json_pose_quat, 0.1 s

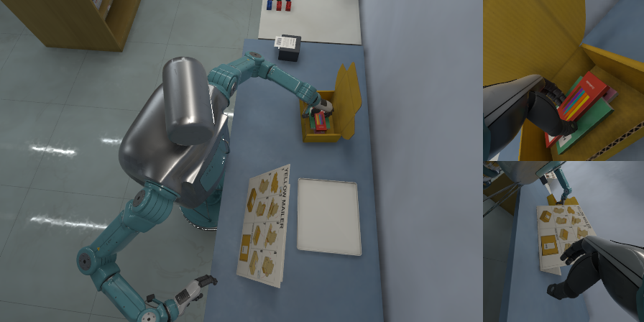R 296 -422 906, 44 18 -88, 29 90 32, 58, tips 15 10 124, 21 83 125, 4 83 125. L 459 487 832, -2 11 -99, -91 -40 -2, 44, tips 13 -16 124, 20 -75 124, 4 -76 125. Base. Camera 397 -254 1920, -17 31 -93, 91 41 -3
{"right": {"position": [0.296, -0.422, 0.906], "rotation": [0.205, 0.181, 0.953, 0.131], "gripper": 0.058, "thumb": [0.015, 0.010, 0.124], "index": [0.021, 0.083, 0.125], "middle": [0.004, 0.083, 0.125]}, "left": {"position": [0.459, 0.487, 0.832], "rotation": [0.039, -0.837, 0.545, 0.038], "gripper": 0.044, "thumb": [0.013, -0.016, 0.124], "index": [0.020, -0.075, 0.124], "middle": [0.004, -0.076, 0.125]}, "base": [0.000, 0.000, 0.000]}

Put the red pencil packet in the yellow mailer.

{"right": {"position": [0.297, -0.422, 0.906], "rotation": [0.205, 0.181, 0.953, 0.130]}, "left": {"position": [0.457, 0.486, 0.830], "rotation": [0.031, -0.836, 0.546, 0.045], "gripper": 0.030, "thumb": [0.014, -0.021, 0.124], "index": [0.020, -0.072, 0.124], "middle": [0.004, -0.075, 0.125]}}
